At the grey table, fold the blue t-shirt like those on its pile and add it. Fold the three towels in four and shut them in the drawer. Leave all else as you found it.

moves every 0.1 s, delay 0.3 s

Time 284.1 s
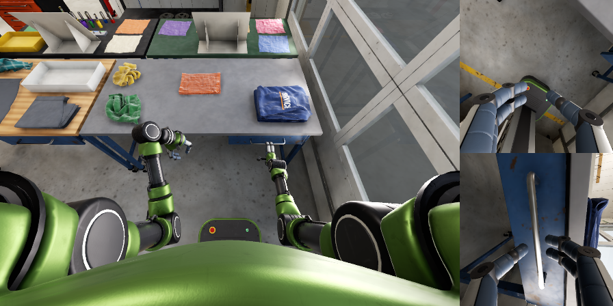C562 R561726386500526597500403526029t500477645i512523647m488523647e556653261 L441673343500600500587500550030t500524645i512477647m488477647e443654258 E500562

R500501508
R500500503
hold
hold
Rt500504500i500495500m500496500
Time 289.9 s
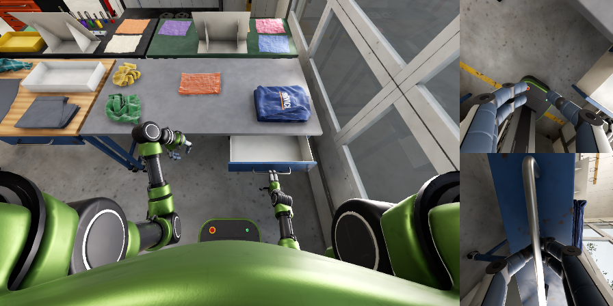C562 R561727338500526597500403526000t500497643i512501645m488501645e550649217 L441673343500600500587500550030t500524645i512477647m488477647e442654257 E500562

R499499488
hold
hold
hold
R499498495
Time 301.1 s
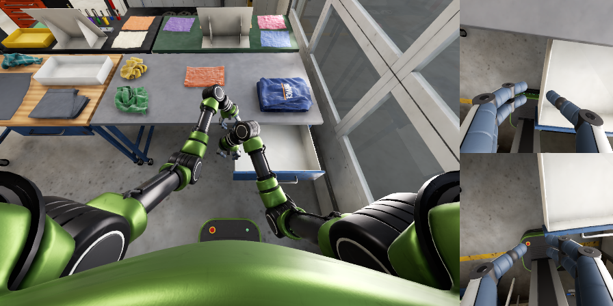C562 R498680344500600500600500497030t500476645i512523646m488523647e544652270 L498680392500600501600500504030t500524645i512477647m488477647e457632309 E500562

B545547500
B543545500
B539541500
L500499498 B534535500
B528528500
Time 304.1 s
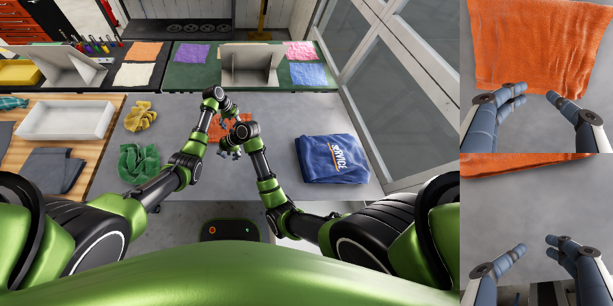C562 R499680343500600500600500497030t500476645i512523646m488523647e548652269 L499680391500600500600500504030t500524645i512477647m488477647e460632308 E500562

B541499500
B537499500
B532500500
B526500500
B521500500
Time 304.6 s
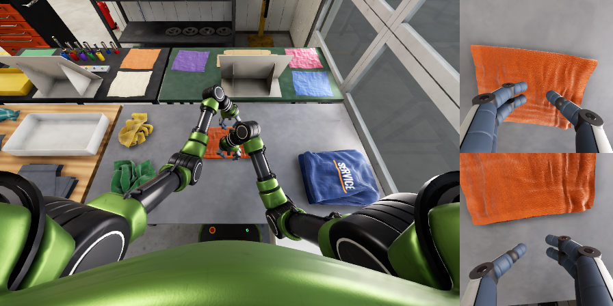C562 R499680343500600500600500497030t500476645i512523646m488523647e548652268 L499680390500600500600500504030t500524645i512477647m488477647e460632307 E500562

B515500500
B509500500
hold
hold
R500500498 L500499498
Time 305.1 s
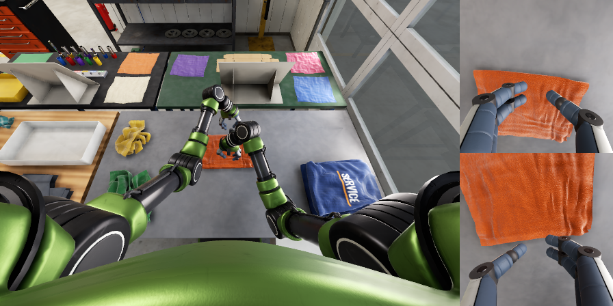C562 R499680342500600500600500497030t500476645i512523646m488523647e548652266 L499680390500600500600500504030t500524645i512477647m488477647e460632305 E500562

R499504499 L499504498
R499510499 L499510499
R499517498500499500500 L498517497
R498521497 L497521495500501500500
R498524496500498500500 L497524494
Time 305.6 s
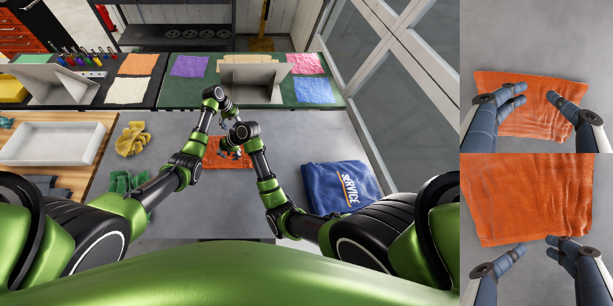C562 R499681343500600500600500497030t500476645i512523646m488523647e548652266 L499681391500600501600500504030t500524645i512477647m488477647e460632306 E500562

R497526495 L497525494500501500500
R497527495 L497526494500501500500
R497526495500499500500 L497526494
R498522496 L497522495
R499517497 L498517496
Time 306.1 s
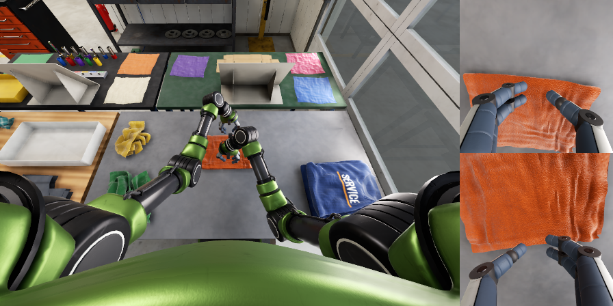C562 R498690342500600500600500499030t500476645i512523646m488523647e549653263 L498690389500600500600500503030t500524645i512477647m488477647e459634304 E500562

R499510498500499500500 L499509497
hold
R500501499
hold
hold
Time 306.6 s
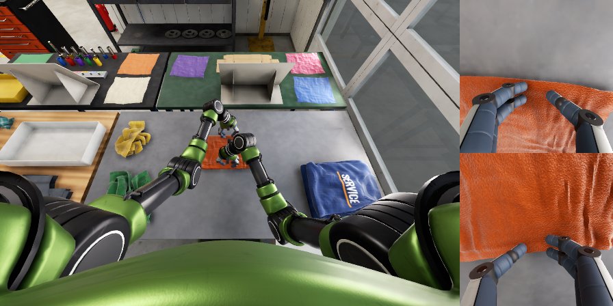C562 R497698341500600500600500500030t500476645i512523646m488523647e549653262 L497698387500600500600500502030t500524645i512477647m488477647e459635303 E500562

R500500499 L500500499
R500501499 L500501499
R500502499 L500503499
R500503499 L500503499
R500503499 L500503499
R500503499 L499503499
R500504499 L499504499
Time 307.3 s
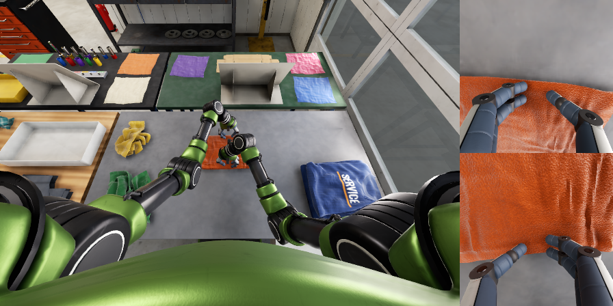C562 R497699341500600500600500500030t500476645i512523646m488523647e549653262 L497699387500600500600500503030t500524645i512477647m488477647e459635303 E500562

hold
L500502499
Ri500501501 Lm500499500
Rm500501500
Rt500500501
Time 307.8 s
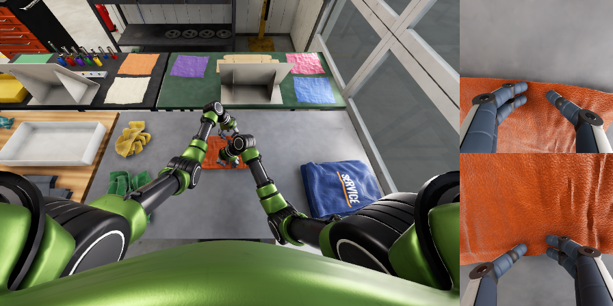C562 R497700341500600500600500500030t500476645i512523646m488523647e549653262 L497700388500600500600500503030t500524645i512478646m488478646e459634304 E500562

Li500499500
hold
Rt500504500i500496500m500496500 Lt500496500i500504500m500503500
R500502499t500506500i500495500m500495500 Lt500495500m500504500
Ri500495500 L500502499
Rt500506500i500495500m500495500 Lt500495500i500505500m500504500
Rt500506500i500495500m500495500 Lt500495500i500505500m500504500
Rt500506500i500495500m500495500
Rt500506500i500495500m500495500 L499503498t500495500i500505500m500504500
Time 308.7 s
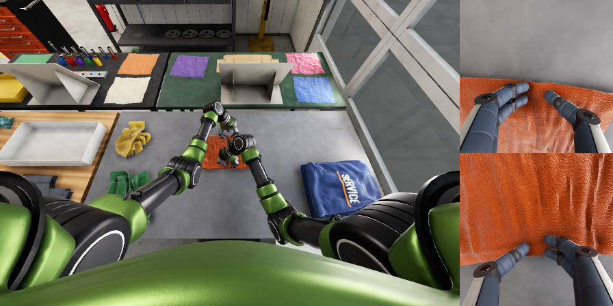C562 R497700341500600500600500500021t500481646i512519647m488519647e549653262 L497700388500600500600500503023t500520645i512480646m488480646e459634304 E500562

Rt500506500i500495500m500495500 Lt500495500i500505500m500504501
Rt500506500i500494500m500495500 Lt500495500i500505500
Rt500507499i500494500m500495500 L500502499t500495500i500505500m500504500
Rt500507499i500494500m500495500 Lt500495500i500505500m500505500
Rt500503499i500494500m500494500 Lt500494500i500505500m500505500
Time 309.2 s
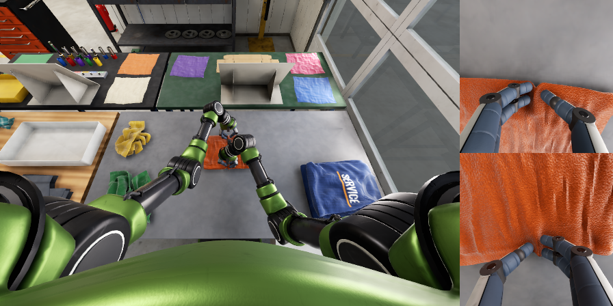C562 R497700341500600500600500500009t500488646i512514647m488513647e549653262 L497700388500600500600500503012t500514646i512486647m488484646e459634304 E500562

Ri500493499m500494499 Lt500494500i500506500m500505500
Ri500493499m500493499 Lt500498500i500506500m500505500
Rt500502499i500495499m500493499 L499503498t500499499i500507499m500506500
Ri500498499m500493499 Li500508499m500506500
Rt500512495i500491496m500492496 Li500503499m500507500
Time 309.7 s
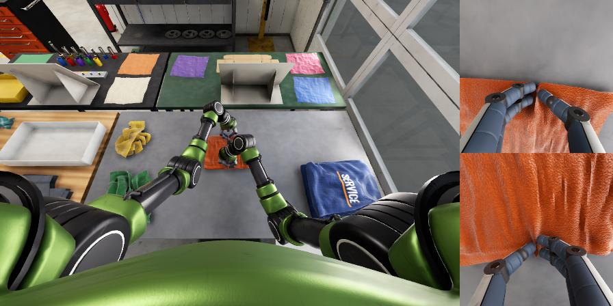C562 R497700341500600500600500500002t500490647i512508648m488509647e549653263 L497700388500600500600500503003t500510647i512491648m488489647e459634304 E500562

Rt500521489i500484492m500485492 Lt500495498i500504498m500502499
R500502499t500528484i500478489m500480489 Lt500486494i500510495m500509496
L501502498t500477489i500517492m500515492
Lt500472484i500522488m500520489
R500502499 L500502499
hold
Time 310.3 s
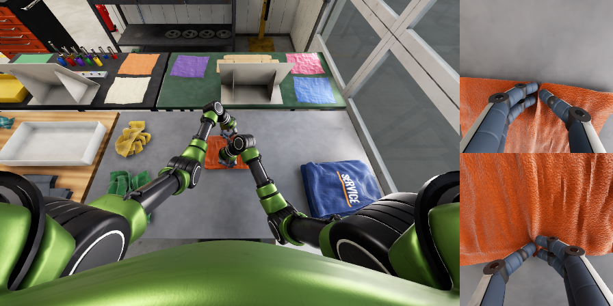C562 R497700341500600500600500500000t500492645i512506647m488506646e549653262 L497700388500600500600500503000t500510646i512494647m488493646e459634304 E500562

L500502499m500518491
hold
R501503499 L500503499
hold
hold
R500502499 L500502499
R500502499500500500500
hold
R501503499 L500503499
hold
hold
R500502499
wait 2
R501499499 L500499499
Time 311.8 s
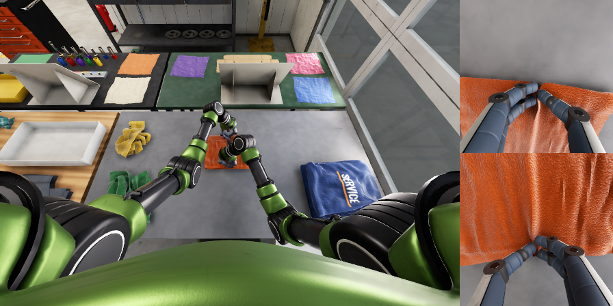C562 R497700341500600500600500500000t500492645i512506647m488506646e549653262 L497700388500600500600500503000t500510646i512494647m488494646e459634304 E500562

R501496499 L500496499
R500491499 L500490499500501500500
R500486498 L500485500
R500481498 L500481500
R500480498 L499480500
R500480499 L499480500
R500482499 L499481500
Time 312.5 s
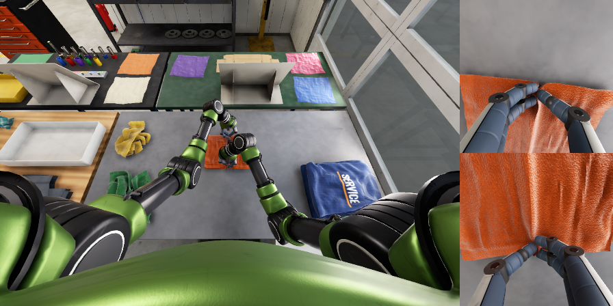C562 R497696340500600500600500500000t500492645i512506647m488505646e549653262 L497696388500600500600500502000t500509645i512494647m488494646e459634303 E500562

R500484499 L500484500
R500488499 L500487500
R500492499 L500492500
hold
hold
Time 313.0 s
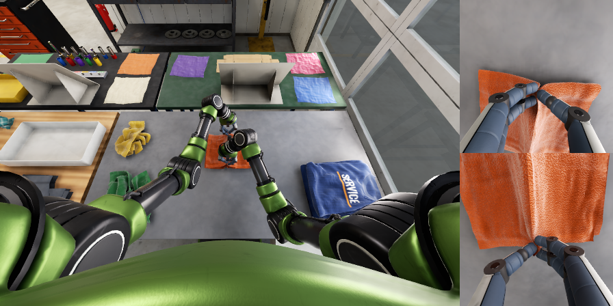C562 R497689341500600500600500500000t500492645i512506647m488505646e549653263 L497689388500600500600500502000t500509645i512494647m488494646e459634303 E500562

hold
R499501499t500524486i500480490m500482491 L500501499
R499502499t500515491i500489493m500491494 L500502499
R500503499t500496498i500506499m500508499 L501503499499500499500
R500503500t500482500i500518500m500519500 L501503499
R500503500t500479501i500521500m500521501 L500503499
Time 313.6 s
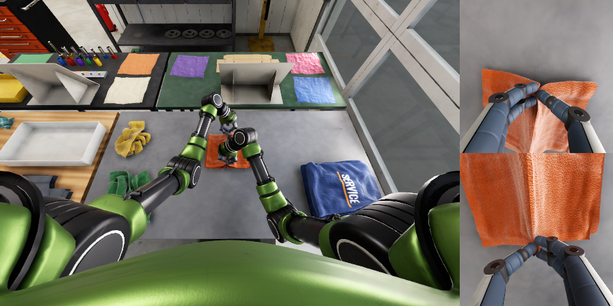C562 R497689341500600500600500500000t500492645i512506647m488505646e548653263 L497689388500600500600500502000t500509645i512494647m488494646e459634303 E500562

R500503500i500518501 L500504498
R500503500t500493501i500508501m500508501 L500504498
R500503500t500499500i500502500m500502500 L500504498
R500503500 L500504498
R500503500 L500504498
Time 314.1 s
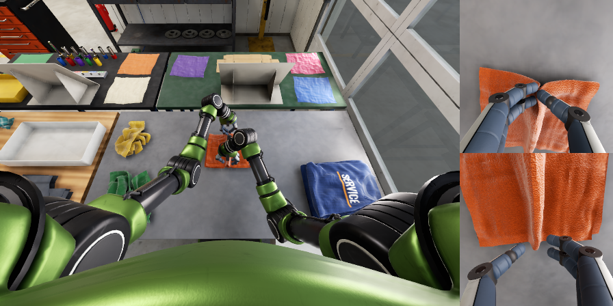C562 R497690341500600500600500500037t500472645i512527647m488526646e549653263 L497690388501600499600499502000t500509645i512494647m488494646e459634304 E500562

hold
hold
hold
R500502499 L500500499
R500504499 L500501499
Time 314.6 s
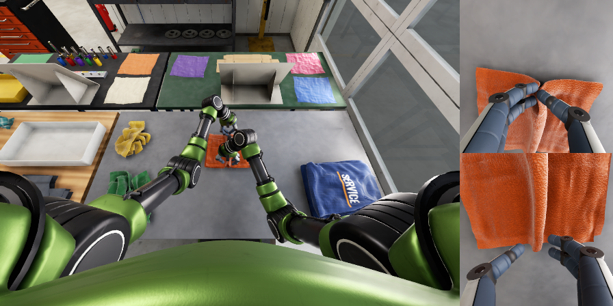C562 R497691341500600500600500500036t500473645i512526646m488526646e549653263 L497692388501600499600499502000t500509645i512494647m488494646e459634304 E500562

R500508499 L500503499501499500500
R501510499500499500500 L500504499
R501512499 L500505499
R501512500 L500505499501500501500
R500511500 L499504499
R500508499 L499503499
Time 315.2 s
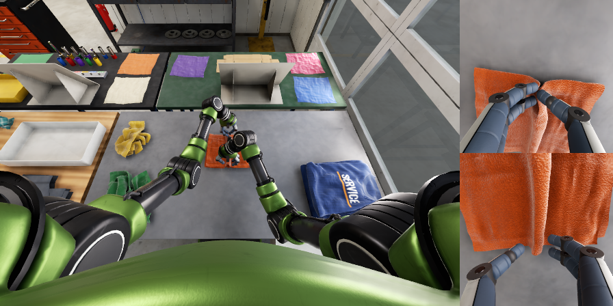C562 R498695341500600500600500501036t500473645i512526646m488526646e549653263 L497694388501600500600499502000t500509645i512494647m488494646e459635303 E500562

R500505499
L500500499
hold
hold
hold
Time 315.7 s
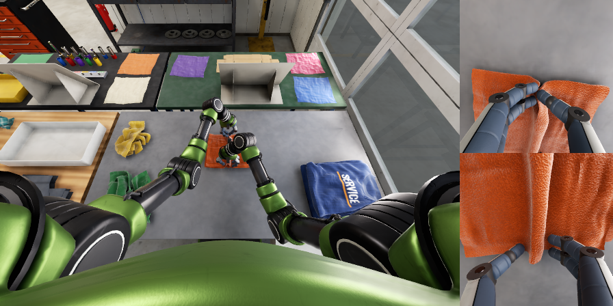C562 R498698341500600500600500501036t500473645i512526646m488526646e549653263 L497695388500600500600500502000t500509645i512494647m488494646e459635303 E500562

hold
hold
hold
R500499500
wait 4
R500501499
R500502499
R500504499
R500504499
R500504499
R500504499
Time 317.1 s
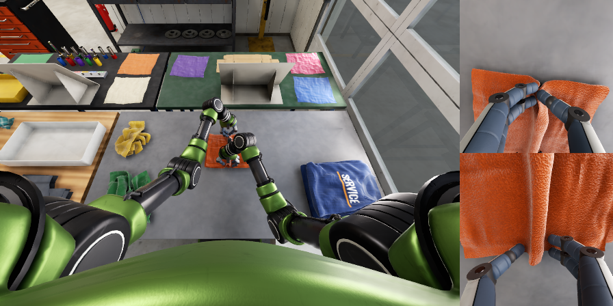C562 R498699342500600500600500501036t500473645i512526646m488526646e549653263 L497695388500600501600500502000t500509645i512494647m488494646e459635303 E500562

R500505499
R500505499
hold
Ri500500501
hold
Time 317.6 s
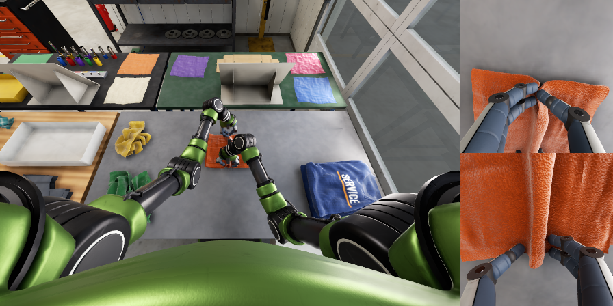C562 R498700342500600500600500501036t500473645i512526646m488526646e549653263 L497695388500600501600500502000t500509645i512494647m488494646e459635303 E500562

Rm500499501
Rt500499501
hold
Rt500504500i500495500m500495500
R500503499t500505500m500494500
R500502499t500505500i500495500
Rt500505500i500495500m500495500
Rt500505500i500495500m500495500
Rt500505500i500495500m500495500
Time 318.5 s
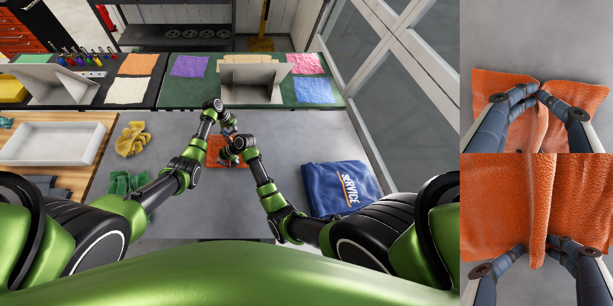C562 R497700342500600500600500501030t500476645i512523647m488523647e549653263 L497695388500600501600500502000t500509645i512494647m488494646e459635303 E500562

Rt500505500i500495500m500495500
Rt500505500i500495500m500495500
Rt500505500i500495500m500495500
R500503498t500505500i500495500m500495500
Rt500505500i500495500m500495500
